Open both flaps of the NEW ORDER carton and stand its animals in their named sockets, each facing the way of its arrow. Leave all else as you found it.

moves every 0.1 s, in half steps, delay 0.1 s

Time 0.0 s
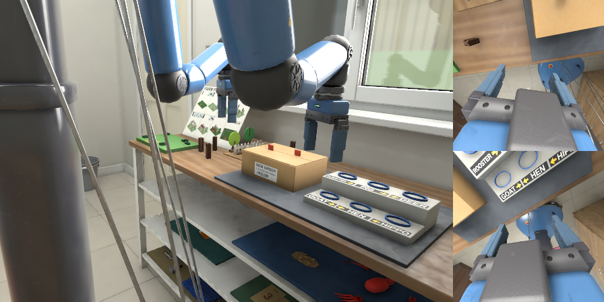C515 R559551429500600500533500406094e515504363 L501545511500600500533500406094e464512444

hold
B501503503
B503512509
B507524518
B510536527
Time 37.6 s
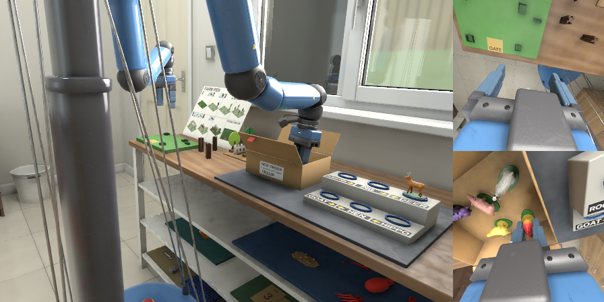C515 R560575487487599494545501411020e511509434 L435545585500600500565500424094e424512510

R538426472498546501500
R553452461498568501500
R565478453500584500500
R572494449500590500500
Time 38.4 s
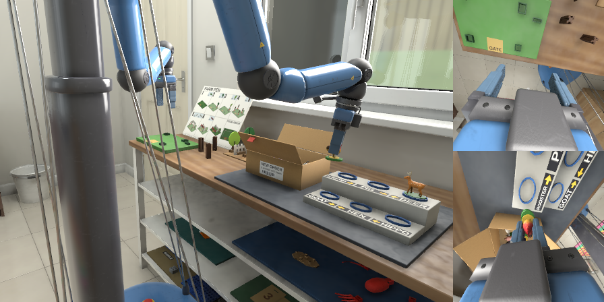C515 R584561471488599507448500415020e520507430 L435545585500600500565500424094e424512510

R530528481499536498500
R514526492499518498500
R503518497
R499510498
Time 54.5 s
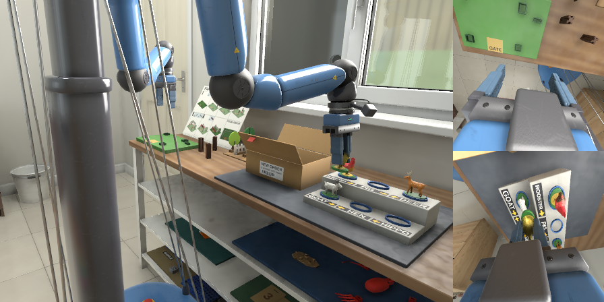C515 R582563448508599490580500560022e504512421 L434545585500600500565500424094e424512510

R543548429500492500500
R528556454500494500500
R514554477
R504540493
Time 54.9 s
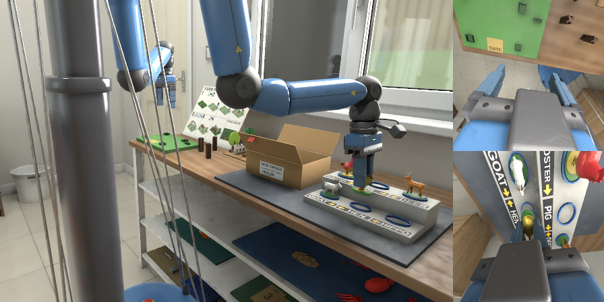C515 R590573434508599490577500564022e508511419 L435545585500600500565500424094e424512510

R502522499
R500510500
hold
hold
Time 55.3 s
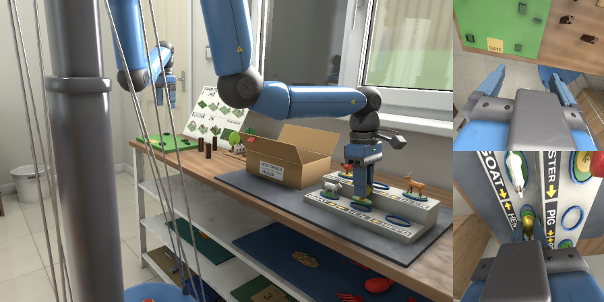C515 R590578434509599490576500564022e509511419 L435545585500600500565500424094e424512510

hold
hold
R500508500
R499514498
R499516498
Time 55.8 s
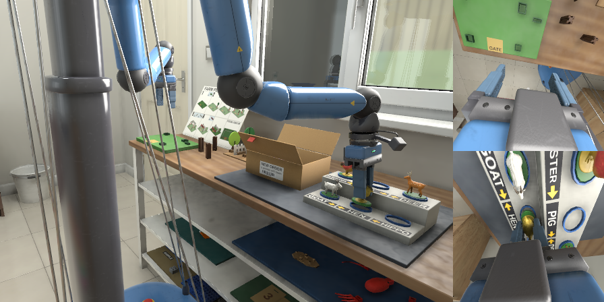C515 R590580434509599490576500564022e509511419 L434545585500600500565500424094e424512510

R500514500
R500512500
R500510500500500500512
hold
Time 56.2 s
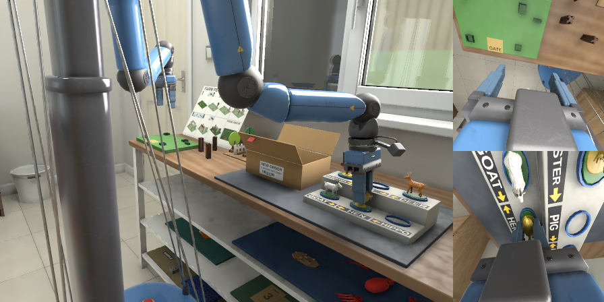C515 R590582434509599490576500564022e509511419 L435545585500600500565500424094e424512510

hold
hold
R500500500
hold
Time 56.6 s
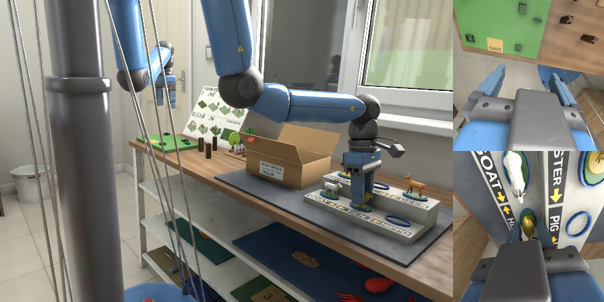C515 R590583434509599490576500564034e509511420 L435545585500600500565500424094e424512510

hold
R498482501
R498462501
R498440507500504500500
R495422518500508500500
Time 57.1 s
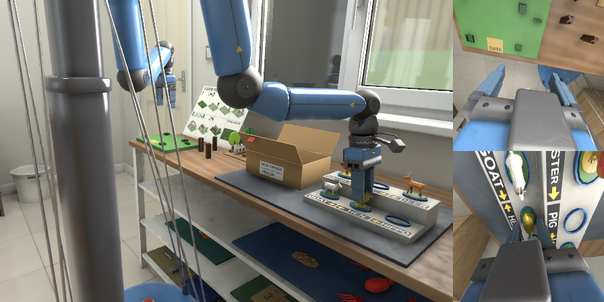C515 R590579434509599490577500564034e508511419 L434545585500600500565500424094e424512510

R484420543502518501500
R473430569503530503500
R464442590503540503500
R460456604505546503500
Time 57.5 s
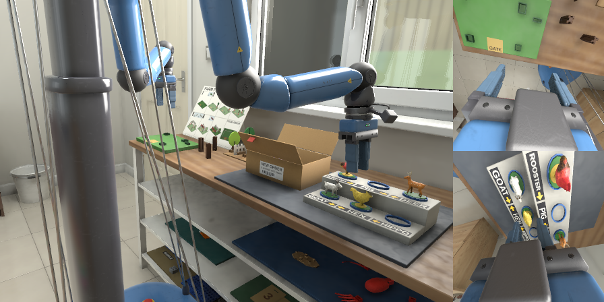C515 R586562443507599490585500553034e508511421 L434545585500600501565500424094e424512510

R456474611505548503500
R455494616505550503500
R455514616507550502500
R457528615507550502500
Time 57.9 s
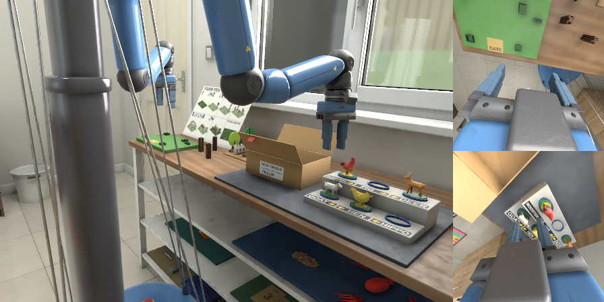C515 R577556467502600492598500520034e510510427 L435545585500600500565500424094e424512510

R457538613507550502500
R457540613508548500500
R458542611508548498500
R462544603506544498500
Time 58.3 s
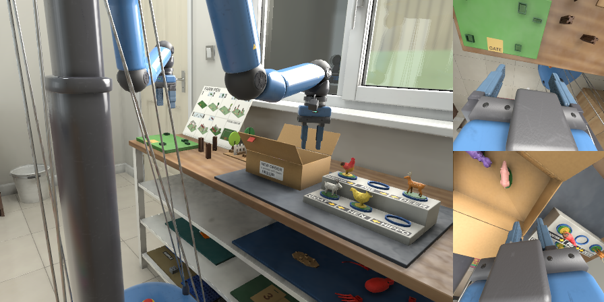C515 R568564491500600496599500483034e512508436 L435545585500600500565500424094e424512510

R471546578506534500500
R480546552504522501500
R489538526502512499500
R497524509
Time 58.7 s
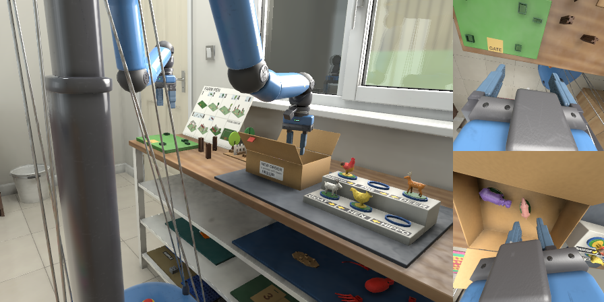C515 R561573509499600499591500459034e514505445 L434545585500600500565500424094e424512510

R500510500
hold
hold
R500500500
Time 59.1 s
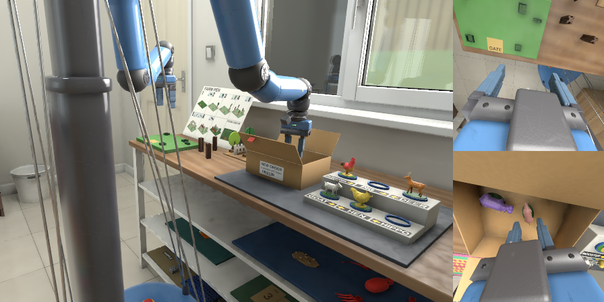C515 R561577510500600500590500457034e514504446 L435545585500600500565500424094e424512510

hold
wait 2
R500516500
R500534500500502500500
R500542500
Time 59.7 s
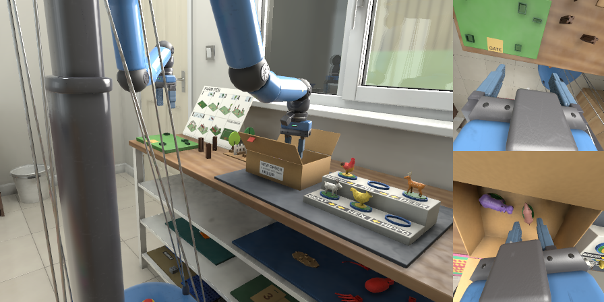C515 R561578510500600500590500457034e515504447 L434545585500600500565500424094e424512510

R500542500502500499497
R500532500
R500520500500500500500
R500508500
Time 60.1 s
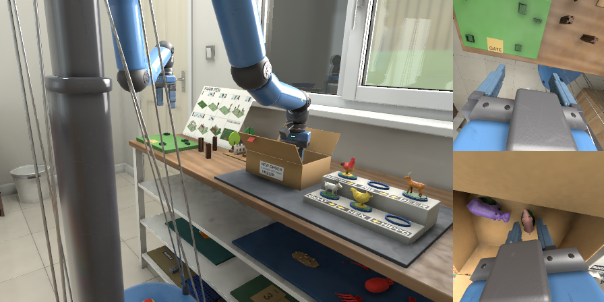C515 R561587510500600500590500456034e516503448 L435545585500600500565500424094e424512510

R500502500500500500497
hold
R500500500500500500497
hold
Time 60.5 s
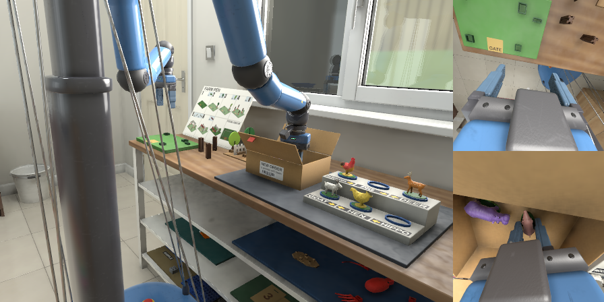C515 R561588510500600500590500456025e517502449 L434545585500600500565500424094e424512510

R500498500500500500497
hold
R499500498500500500497
hold
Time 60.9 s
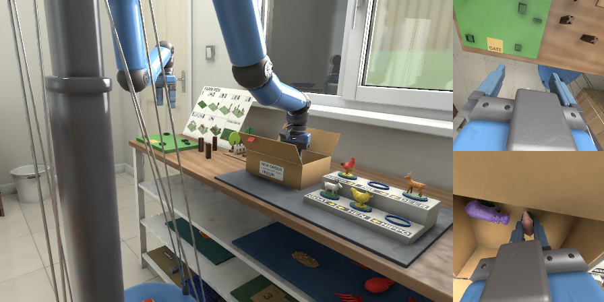C515 R561588510500600500590500456023e517502449 L435545585500600500565500424094e424512510

hold
R500498500
R500490500
R500476500
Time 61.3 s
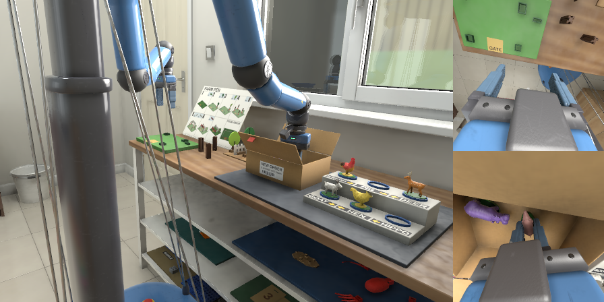C515 R561588510500600500590500456022e517502449 L435545585500600500565500424094e424512510

R507454489500510500500
R518432476500524500500
R533424457500540500500
R546426436500558500500
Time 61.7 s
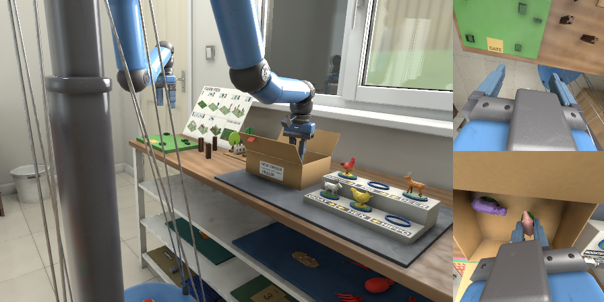C515 R563576506500600500584500446022e515505445 L434545585500600500565500424094e424512510

R556430423500572500500
R561434417498578501500
R563442412498580501500
R567448409498584501500
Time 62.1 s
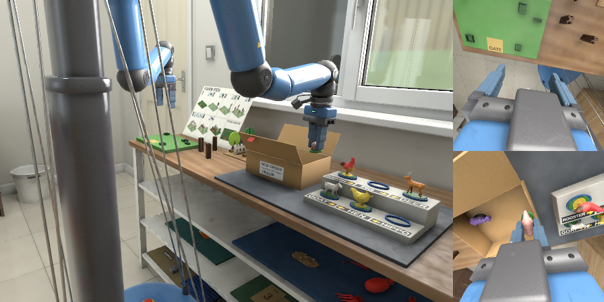C515 R576561489500600500544500410022e516507437 L435545585500600500565500424094e424512510

R567460409498586501500
R569472408500586500500
R568488407500586500500
R566502407498584501500
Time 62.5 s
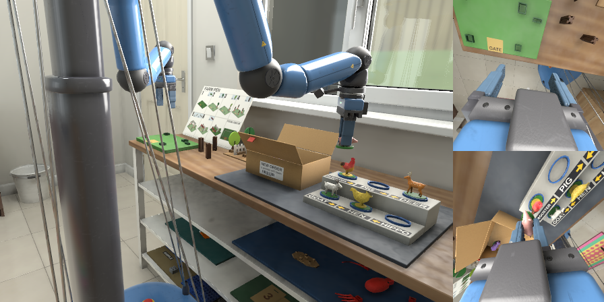C515 R591553469500600501480501402022e521507432 L434545585500600500565500424094e424512510

R562524415498578499500
R555546427498568499500
R540560446498552501500
R524564468500532500500
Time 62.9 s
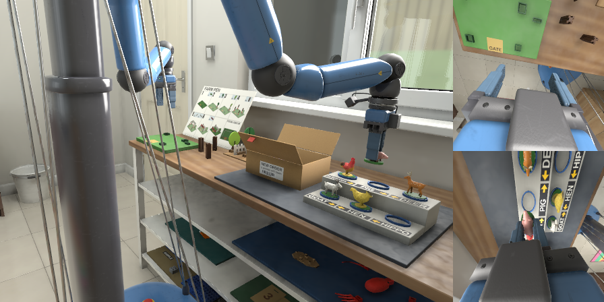C515 R604562450499600500428499430022e528504426 L435545585500600500565500424094e424512510

R512552484499514498500
R503532495499504498500
R500516500
R498506501
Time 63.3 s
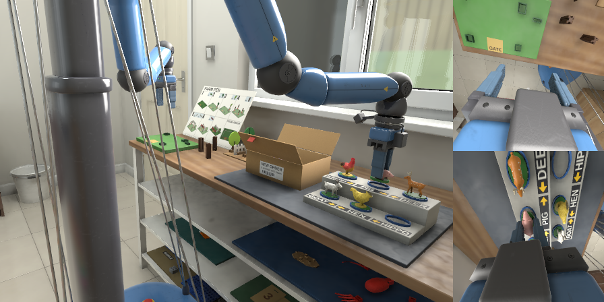C515 R606570448500600500423500436022e530504426 L435545585500600500565500424094e424512510

hold
hold
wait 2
R500504500
R499510498500502500500
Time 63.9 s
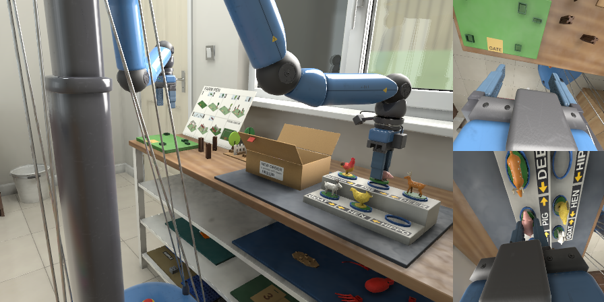C515 R606571448500600500424500435022e529504426 L435545585500600500565500424094e424512510

R499512498
R500512500
R500510500
R500508500500500500512
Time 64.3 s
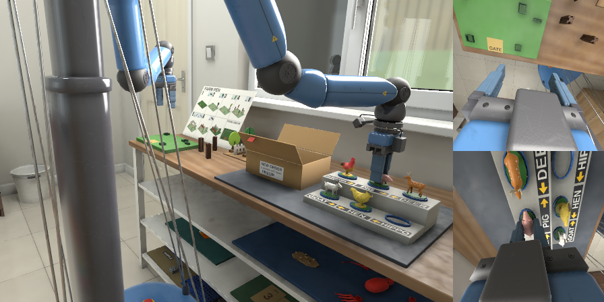C515 R606573448500600500423500436022e530504426 L435545585500600500565500424094e424512510

R500504500
hold
hold
hold
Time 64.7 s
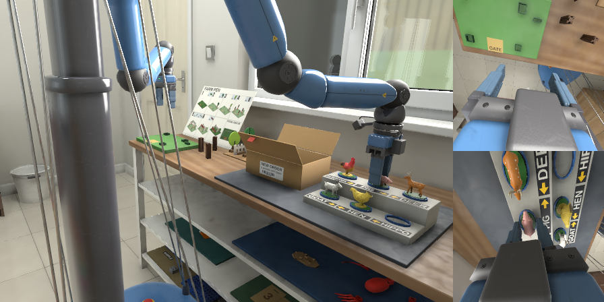C515 R606574448500600500423500436034e530504426 L434545585500600500565500424094e424512510

hold
R498482501
R495462506
R483444526502500501500
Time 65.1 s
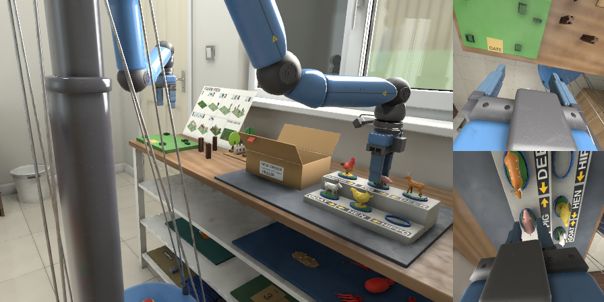C515 R606572448500600500423500436034e530504426 L435545585500600500565500424094e424512510

R466434548503502503500
R448442572504504505500
R436458592506506507506
R427480605508506506500
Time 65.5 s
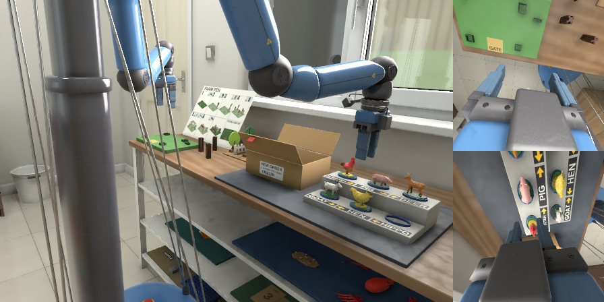C515 R595558464497600504421500438034e524506429 L434545585500600500565500424094e424512510

R426494608508506506500
R424504608509506508500
R424508610509506508500
R424510610509506508500
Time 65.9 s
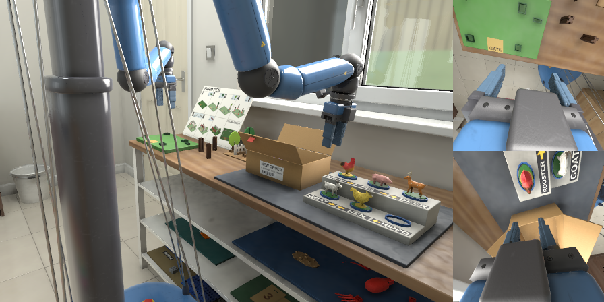C515 R578558488493599510419500442040e519506435 L435545585500600500565500424094e424512510

R424508610510506505500
R424508610510506505500
R425510610510506505500
R426512608510506505500
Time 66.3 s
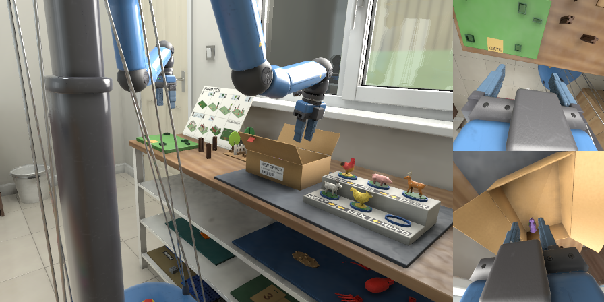C515 R562561511489598516416500446040e515505442 L434545585500600500565500424094e424512510

R430514600510506505500
R448522576507504504500
R467530552505504503500
R483530526
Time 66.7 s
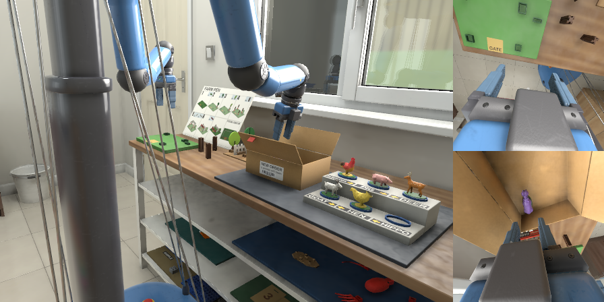C515 R551564527487597521415500448040e514504448 L434545585500600500565500424094e424512510

R495522510502500501500
hold
hold
R499500498
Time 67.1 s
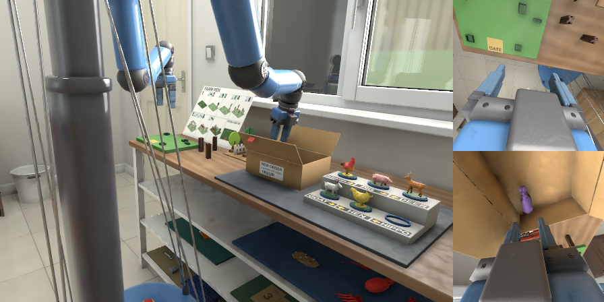C515 R549568530487597522414500449040e514503450 L435545585500600500565500424094e424512510

hold
R500500500
hold
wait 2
R500512500500498500500
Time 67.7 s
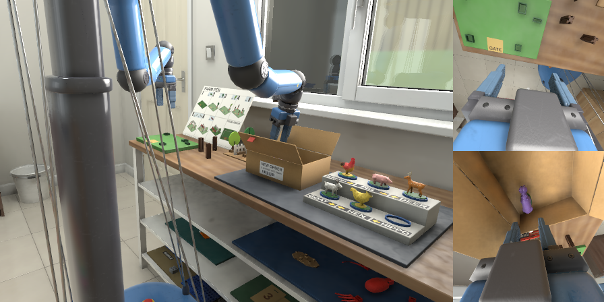C515 R549569530487597522414500449040e514503450 L435545585500600500565500424094e424512510

R500526500
R500540500500498500500
R500548500
R500548500
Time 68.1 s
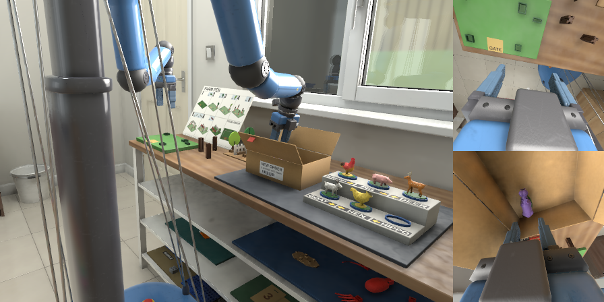C515 R549574530486597522415500447040e515502451 L434545585500600500565500424094e424512510

R500542500
R498534499
R498526499500500500497
R500518500
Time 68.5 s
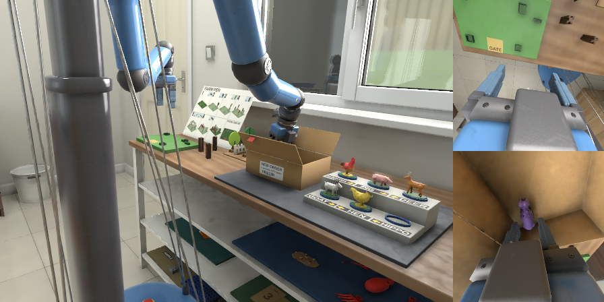C515 R549584530486597522415500447040e517500454 L435545585500600500565500424094e424512510

R500510500
R500504500
hold
R500500500502500499497
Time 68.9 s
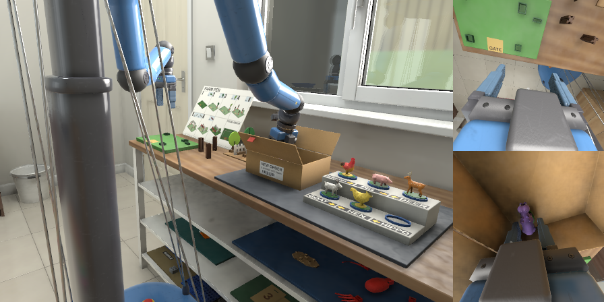C515 R549586530486597522415499447037e517500455 L435545585500600500565500424094e424512510

hold
R500500500500500500497
hold
R500498500500500500497
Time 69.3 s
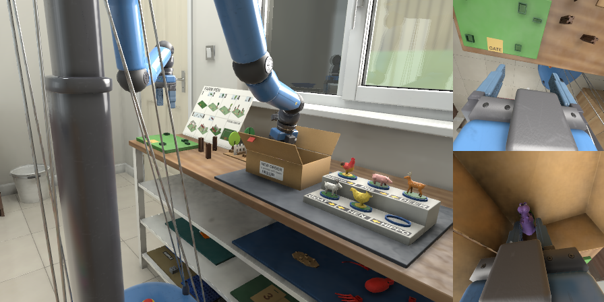C515 R549587530486596522415500447031e517500455 L434545585500600500565500424094e424512510

hold
R499500498500500500497
hold
hold
